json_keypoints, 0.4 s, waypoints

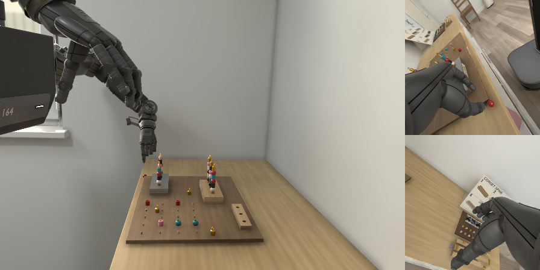R 435 -307 378, 0 0 -100, 100 0 0, 81, tips 13 -10 103, 18 89 104, 3 90 105, -11 90 102, -24 88 86. L 287 454 78, -1 0 -100, -27 96 0, 15, tips 13 -20 105, 13 -59 105, 5 -37 62, -8 -34 55, -18 -33 50. Base. Camera 608 -711 416, -8 98 -20, 100 9 3
{"right": {"points": [434.9, -307.1, 497.7, 384.3, -307.0, 377.8, 484.9, -307.0, 377.5], "thumb": [12.5, -10.4, 103.3], "index": [17.7, 89.0, 104.3], "middle": [3.3, 89.6, 105.3], "ring": [-10.5, 89.9, 102.2], "little": [-23.7, 87.9, 85.8]}, "left": {"points": [288.1, 453.8, 198.3, 281.9, 470.2, 78.3, 291.2, 436.8, 78.3], "thumb": [12.8, -20.4, 104.7], "index": [13.1, -58.7, 105.5], "middle": [5.2, -36.7, 62.3], "ring": [-8.1, -34.0, 55.1], "little": [-18.0, -32.7, 49.9]}, "base": [0.0, 0.0, 0.000]}

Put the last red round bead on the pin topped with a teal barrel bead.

{"right": {"points": [434.8, -307.2, 497.7, 384.2, -307.2, 377.8, 484.8, -307.1, 377.6], "thumb": [12.5, -10.3, 103.3], "index": [17.8, 89.0, 104.3]}, "left": {"points": [287.9, 455.1, 181.0, 283.8, 471.8, 61.0, 292.8, 438.4, 61.0], "thumb": [13.1, -20.5, 104.7], "index": [13.0, -58.8, 105.4], "middle": [5.4, -36.8, 62.0], "ring": [-8.2, -34.0, 54.6], "little": [-17.7, -32.7, 50.0]}, "base": [-0.1, 0.1, 0.000]}
